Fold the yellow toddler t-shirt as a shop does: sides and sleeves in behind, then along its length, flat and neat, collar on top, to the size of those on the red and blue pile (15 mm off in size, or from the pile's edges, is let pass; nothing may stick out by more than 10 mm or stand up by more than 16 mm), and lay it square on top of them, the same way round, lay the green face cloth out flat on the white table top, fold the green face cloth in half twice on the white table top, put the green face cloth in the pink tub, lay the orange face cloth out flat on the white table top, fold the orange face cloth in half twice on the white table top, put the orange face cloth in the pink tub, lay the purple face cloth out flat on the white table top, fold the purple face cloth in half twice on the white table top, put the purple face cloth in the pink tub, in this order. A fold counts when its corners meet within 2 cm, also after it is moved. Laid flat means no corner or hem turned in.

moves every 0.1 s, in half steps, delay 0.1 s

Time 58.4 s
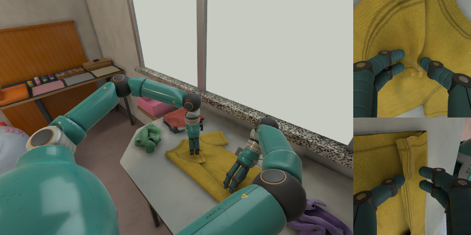C534 R539640345449575458443434450021t500480645i512518647m488518647e543582301 L508641396500600496497504600023t500521645i512481646m488480647e438570420

R512480511508500489500t500497500i500504500m500504500 L498478508t500503500i500496500m500497500
R514476511508500489500 L500472508500502500500
R516474511511500486500t500497500i500503500m500503500e500466488 L500470508502506500500t500502500m500498500
R516472513516500481500e502460478 L498470508504510501500
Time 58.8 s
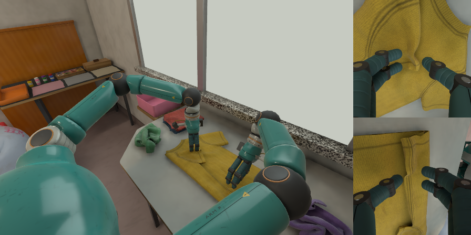C534 R542636348456582463438442447028t500477645i512522647m488522647e543578300 L508636398500600496498504600029t500524645i512477646m488477647e437569420

R515468509518500479500t500497500i500503500m500503500e505456466 L496470507504514501500t500502500i500498500m500498500
R515466509519500477500i500502500m500502500 L498468508504514499500
R513472509514500482500 L498474508504510499500
R505486503 L499488504502506500500
